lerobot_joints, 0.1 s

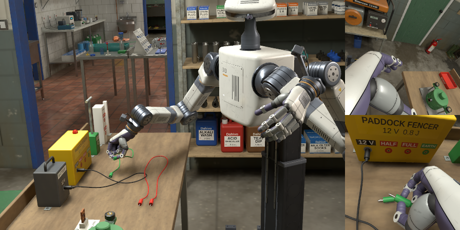R joints 10 40 -21 116 14 -82 93, 528 -290 68, 26 33 -91, 60 -79 -12, 1, tips 18 35 106, 18 57 108, 7 45 63, -10 42 56, -22 41 51. L joints -33 48 90 136 79 -87 85, 326 492 426, 73 -44 -52, -46 -88 11, 96, tips 15 12 123, 21 -106 124, 4 -106 125, -13 -107 122, -28 -104 102. Torso joints 788. Base. Camera 949 1422 782, -36 -89 -29, -92 38 -4
{"right_j1.pos": 10.1, "right_j2.pos": 40.2, "right_j3.pos": -21.1, "right_j4.pos": 115.5, "right_j5.pos": 13.6, "right_j6.pos": -82.1, "right_j7.pos": 93.3, "right_grip.pos": 1, "right_thumb_x.pos": 18.3, "right_thumb_y.pos": 34.6, "right_thumb_z.pos": 106.2, "right_index_x.pos": 18.4, "right_index_y.pos": 57.0, "right_index_z.pos": 108.4, "right_middle_x.pos": 6.7, "right_middle_y.pos": 44.7, "right_middle_z.pos": 62.8, "right_ring_x.pos": -10.4, "right_ring_y.pos": 42.4, "right_ring_z.pos": 55.9, "right_little_x.pos": -21.9, "right_little_y.pos": 41.4, "right_little_z.pos": 50.9, "left_j1.pos": -32.7, "left_j2.pos": 47.6, "left_j3.pos": 89.6, "left_j4.pos": 136.2, "left_j5.pos": 79.3, "left_j6.pos": -87.2, "left_j7.pos": 85.0, "left_grip.pos": 100, "left_thumb_x.pos": 15.0, "left_thumb_y.pos": 12.0, "left_thumb_z.pos": 123.1, "left_index_x.pos": 21.1, "left_index_y.pos": -105.6, "left_index_z.pos": 124.2, "left_middle_x.pos": 4.0, "left_middle_y.pos": -106.2, "left_middle_z.pos": 125.3, "left_ring_x.pos": -12.6, "left_ring_y.pos": -106.9, "left_ring_z.pos": 121.5, "left_little_x.pos": -28.2, "left_little_y.pos": -104.4, "left_little_z.pos": 102.2, "t1.pos": 788.3, "forward.pos": 0.0, "left.pos": 0.0, "turn_left.pos": 0.0}

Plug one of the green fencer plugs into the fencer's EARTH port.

{"right_j1.pos": 12.0, "right_j2.pos": 36.6, "right_j3.pos": -15.5, "right_j4.pos": 113.9, "right_j5.pos": 17.2, "right_j6.pos": -91.2, "right_j7.pos": 100.5, "right_grip.pos": 0, "right_thumb_x.pos": 22.3, "right_thumb_y.pos": 60.6, "right_thumb_z.pos": 87.2, "right_index_x.pos": 25.4, "right_index_y.pos": 31.0, "right_index_z.pos": 86.4, "right_middle_x.pos": 6.7, "right_middle_y.pos": 44.7, "right_middle_z.pos": 62.7, "right_ring_x.pos": -10.6, "right_ring_y.pos": 42.7, "right_ring_z.pos": 55.7, "right_little_x.pos": -21.5, "right_little_y.pos": 41.4, "right_little_z.pos": 50.7, "left_j1.pos": -32.7, "left_j2.pos": 47.6, "left_j3.pos": 89.6, "left_j4.pos": 136.2, "left_j5.pos": 79.3, "left_j6.pos": -87.2, "left_j7.pos": 85.0, "left_grip.pos": 100, "left_thumb_x.pos": 15.0, "left_thumb_y.pos": 12.0, "left_thumb_z.pos": 123.1, "left_index_x.pos": 21.1, "left_index_y.pos": -105.6, "left_index_z.pos": 124.2, "left_middle_x.pos": 4.0, "left_middle_y.pos": -106.2, "left_middle_z.pos": 125.3, "left_ring_x.pos": -12.6, "left_ring_y.pos": -106.9, "left_ring_z.pos": 121.5, "left_little_x.pos": -28.2, "left_little_y.pos": -104.4, "left_little_z.pos": 102.2, "t1.pos": 788.3, "forward.pos": -0.1, "left.pos": -0.1, "turn_left.pos": 0.0}
